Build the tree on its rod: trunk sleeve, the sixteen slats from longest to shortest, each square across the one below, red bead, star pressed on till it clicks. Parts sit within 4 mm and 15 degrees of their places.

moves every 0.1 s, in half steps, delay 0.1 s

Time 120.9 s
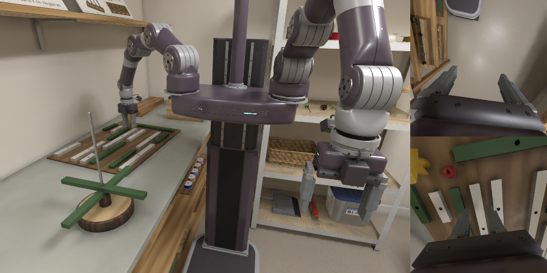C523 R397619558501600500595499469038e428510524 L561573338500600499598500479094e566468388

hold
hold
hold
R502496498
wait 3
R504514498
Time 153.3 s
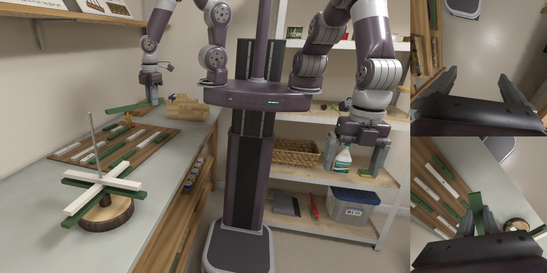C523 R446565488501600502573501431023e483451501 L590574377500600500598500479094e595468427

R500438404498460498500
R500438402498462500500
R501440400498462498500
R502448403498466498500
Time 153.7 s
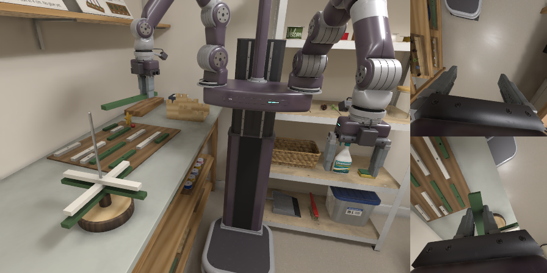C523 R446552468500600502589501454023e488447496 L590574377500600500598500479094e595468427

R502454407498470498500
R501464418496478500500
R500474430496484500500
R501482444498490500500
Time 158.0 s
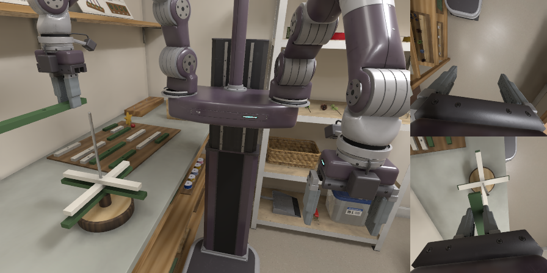C523 R416542395500600501597500476023e456449438 L560574331500600500598500479094e564468381

hold
hold
hold
hold
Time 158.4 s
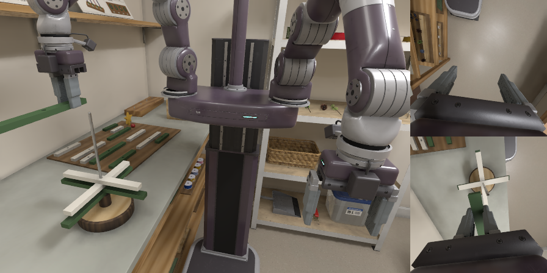C523 R416542395500600501597500476023e456449438 L560574331500600500598500479094e564468381

hold
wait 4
R510500517
R519500535
R530500552
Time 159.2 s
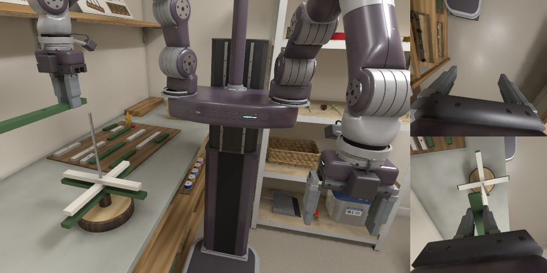C523 R416542396501600501597500476023e456448439 L560574330500600500598500479094e564468381

R536502563
R538504567
R538504565e531480535 Le500504498
R535504561e527480534
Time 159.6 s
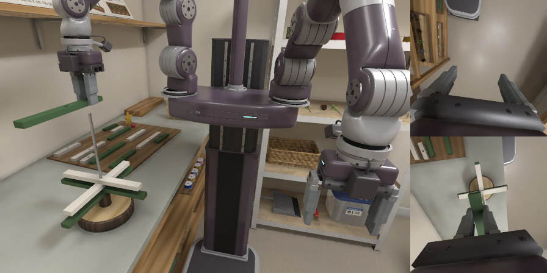C523 R423543408500600501597500476023e463445447 L560574331500600500598500479094e564468381

R529504554e524484528
R519508537e513492515 Le500500498
R510510519e500496502 Le500502500
hold
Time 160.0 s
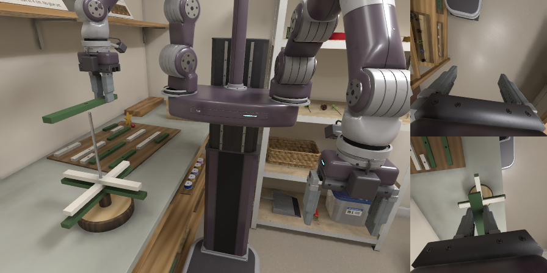C523 R429544418500600501597500476023e468442453 L560574331500600500598500479094e564468381

hold
hold
hold
R502504504
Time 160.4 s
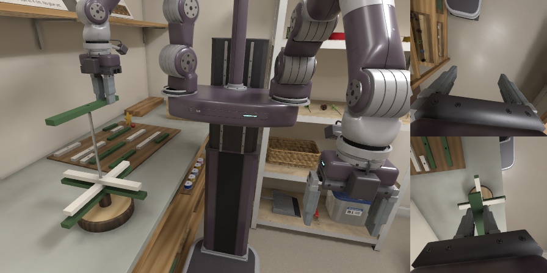C523 R429545419501600501597500476023e467442453 L560574330500600500598500479094e564468381

R502512504
R502514502
R500510500
R500506502
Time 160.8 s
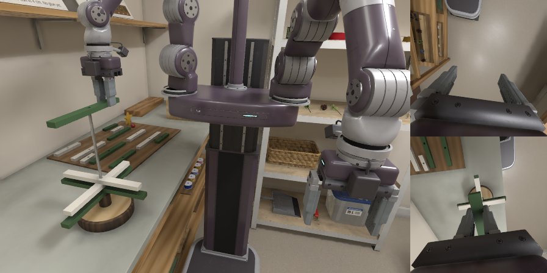C523 R429547419500600501597500476023e467442452 L560574331500600500598500479094e564468381

hold
hold
hold
R502520502
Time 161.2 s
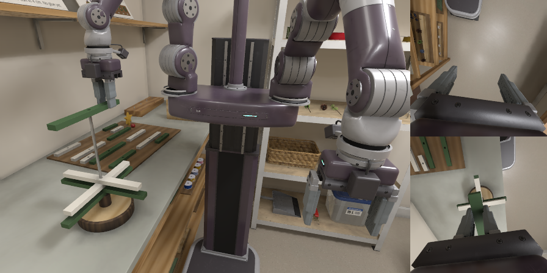C523 R429548419501600501597500476023e466443452 L560574331500600500598500479094e564468381

R502546502
R500574502
R498592502
R500602502
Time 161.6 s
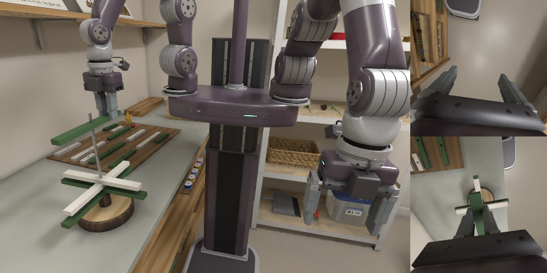C523 R429560419501600502597499476023e461445447 L560574331500600500598500479094e564468381

R500604502e430550438 Le500502500
R500602502e431558440
R500600502e435568443
R502594502e441572449
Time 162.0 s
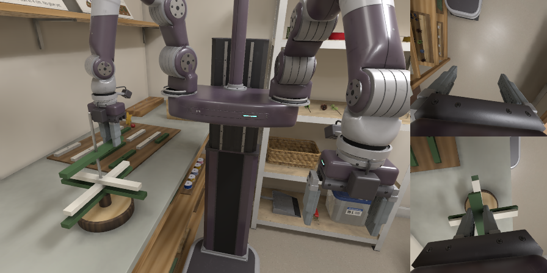C523 R429582419501600502597499476023e446456434 L560574331500600500598500479094e564468381

R502582502e452568458
R500556502e474550476 Le500498496
R502532504498500502521e489530493
R502510502e496512496
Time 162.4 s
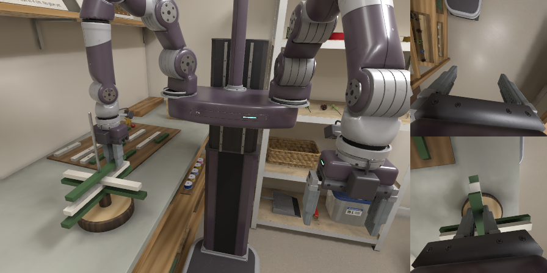C523 R429597419501600501597499476023e437469425 L560573330500600499598500479094e564468381

Re498504498
hold
R500496504
R503478510
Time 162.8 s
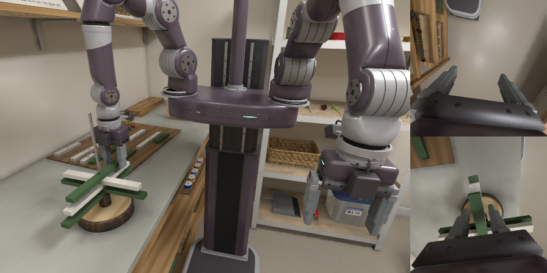C523 R429597419500600501597500476044e436471425 L560574331500600500598500479094e564468381

R504458522
R494444545
R476444566e506454568
R453476580500502498500e478484568
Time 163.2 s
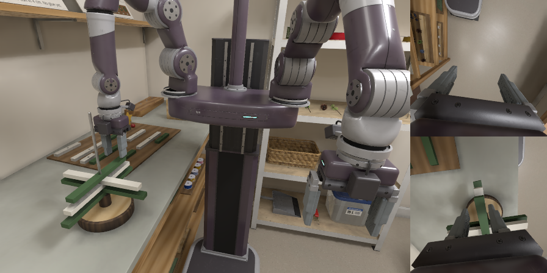C523 R428589425500600500597500476044e438464431 L560574330500600500598500479094e564468381

R433514584e447518559
R423538585502504500500e430538554
R425542583e435542556
R433540588e441542563
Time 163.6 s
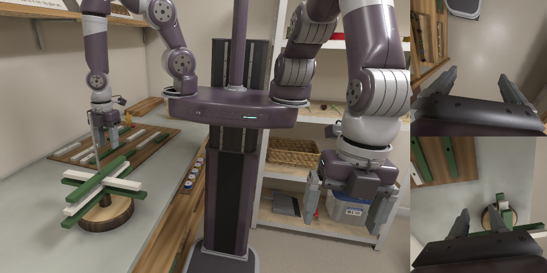C523 R415592441501600500597499474044e429465444 L560574331500600500598500479094e564469381

R440540595500502502500e450544571 Le500498500
R450540601500504502500
R457540606
R467538609502502502500
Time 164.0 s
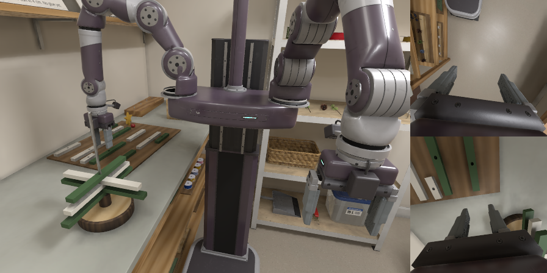C523 R403601460501600499596498472044e418474459 L560574331500600500598500479094e564468381

R473538611502502502500
R482538614
R488536615502502502500
R493534611502504502500
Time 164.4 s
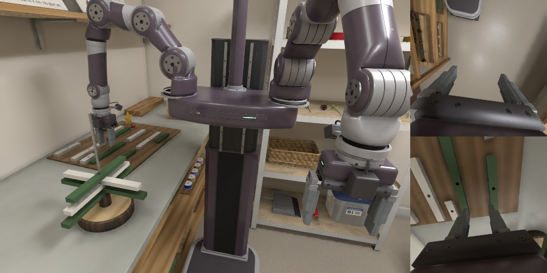C523 R397609482501600499596499471044e414483476 L560574331500600500598500479094e564469381

R495530605
R496528593
R496522577
R497518560502502500500
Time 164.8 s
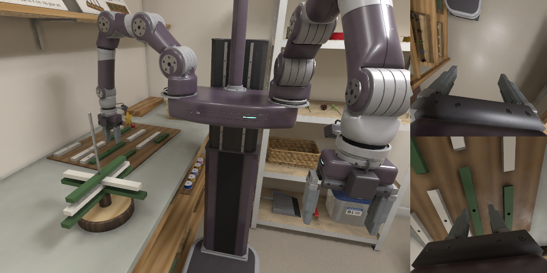C523 R395615502501600499595499470044e414491492 L560573331500600500598500479094e564469381

R498514546
R499508532
R502504520
hold
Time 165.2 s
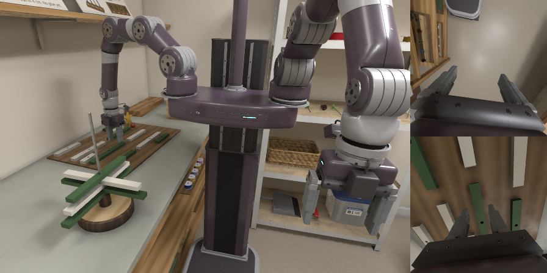C523 R394618510501600499595499469044e415495498 L560573331500600500598500479094e564469381

hold
hold
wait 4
R504498500
R504498498
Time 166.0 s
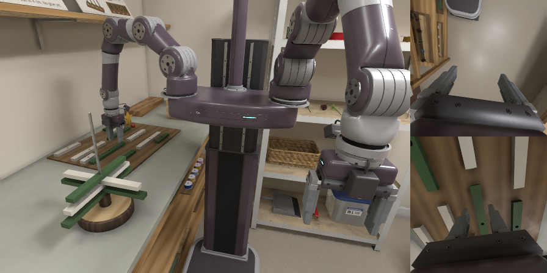C523 R395618511501600500595499469044e415496499 L560573331500600500598500479094e564469381

hold
R502498500
hold
R502500502
R502512502
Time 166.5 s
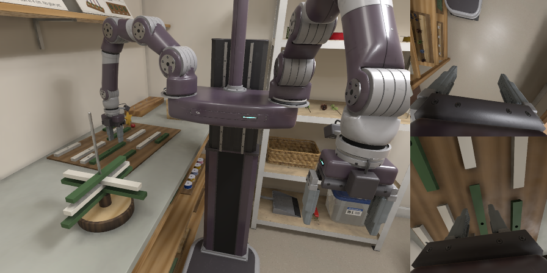C523 R395618511501600500595499469044e415495498 L560573331500600500598500479094e564469381

R502526502
R504538502
R504540500
R502530500
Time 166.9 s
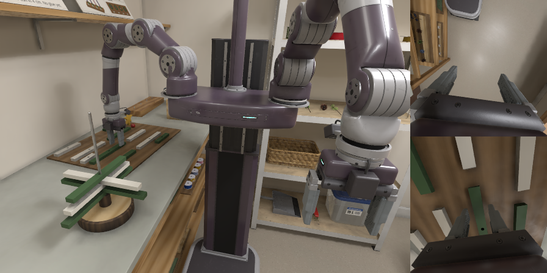C523 R395625511501600500595499469044e414500499 L560573331500600500598500479094e564469381

R502516500
R502506502
hold
hold
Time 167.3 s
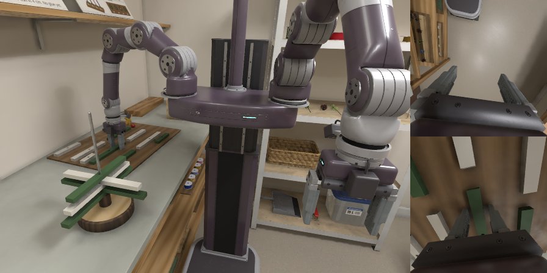C523 R395628511501600500595499469044e413504500 L560573331500600500598500479094e564469381

R502498500500500500460
R502498500500500500460
R502498500500500500460
R502498500500500502490
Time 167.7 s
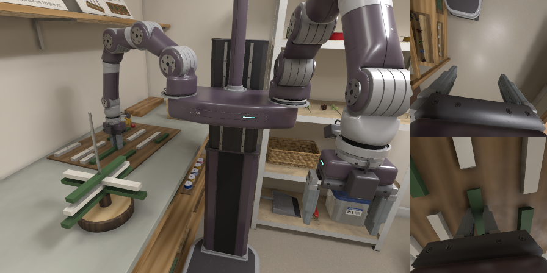C523 R395628511501600500595499469023e413505500 L560573331500600500598500479094e564469381

R502494500500500502490
R502476500500500500490
R502456498500502500500
R508430481500510500500
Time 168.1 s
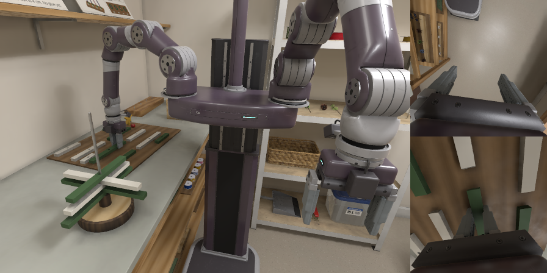C523 R395625511500600500595500469023e414503500 L560573331500600500598500479094e564469381

R517416460500518500500
R523416440500528500500
R530426425498534498500
R531432419498538498500
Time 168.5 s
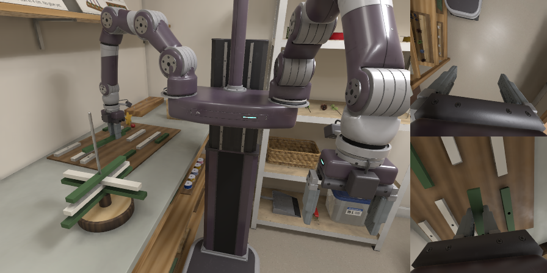C523 R398609502499600501589501455023e417487493 L560574331500600499598500479094e564469381

R531432419498538498500
R531432419498538498500
R533430417498540498500
R533430417498540500500
